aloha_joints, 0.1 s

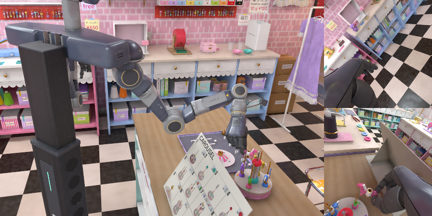R joints 40 43 12 68 -53 -114 116, 285 -634 208, 1 -34 -94, -100 -2 0, 1, tips 15 36 124, 16 60 125, 7 45 62, -10 42 56, -22 42 51. L joints 21 27 11 122 1 -112 -9, 411 369 289, 0 0 -100, -92 -39 1, 96, tips 15 12 123, 21 -106 124, 4 -106 125, -13 -107 122, -28 -104 102. Torso joints 687. Base. Camera -703 -842 858, 77 47 -44, 53 -85 3
[0.366, 0.470, 0.192, 2.135, 0.015, -1.963, -0.152, 1.00, 0.015, 0.012, 0.123, 0.021, -0.106, 0.124, 0.004, -0.106, 0.125, -0.013, -0.107, 0.122, -0.028, -0.104, 0.102, 0.700, 0.756, 0.212, 1.190, -0.930, -1.984, 2.026, 0.01, 0.015, 0.036, 0.124, 0.016, 0.060, 0.125, 0.007, 0.045, 0.062, -0.010, 0.042, 0.056, -0.022, 0.042, 0.051, 0.687, 0.000, 0.000, 0.000]

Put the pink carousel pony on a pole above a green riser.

[0.366, 0.466, 0.193, 2.135, 0.016, -1.959, -0.152, 1.00, 0.015, 0.012, 0.123, 0.021, -0.106, 0.124, 0.004, -0.106, 0.125, -0.013, -0.107, 0.122, -0.028, -0.104, 0.102, 0.699, 0.846, 0.310, 1.029, -0.991, -1.925, 2.106, 0.00, 0.016, 0.044, 0.122, 0.017, 0.051, 0.123, 0.007, 0.045, 0.062, -0.011, 0.042, 0.056, -0.021, 0.042, 0.051, 0.688, 0.000, 0.000, 0.000]
